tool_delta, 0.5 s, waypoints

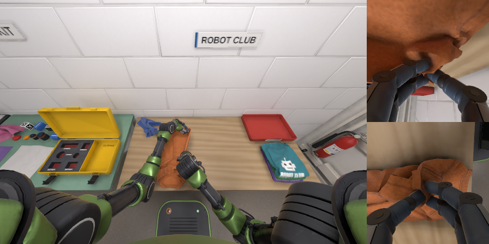R -1 746 236, -12 99 0, -9 -1 -100, 0, tips 0 -10 145, 12 4 146, -12 3 147. L 31 794 540, 67 73 15, -20 -2 98, 0, tips 0 7 145, 12 -5 146, -12 -5 147. Base. Head 0 52. Camera 856, 0 79 61, 100 0 0

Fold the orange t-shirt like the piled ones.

R465501547500499498501t500517492i500488494m500484492 L527505496499492493500t500482491i500513494m500515493 B500500500 E500500
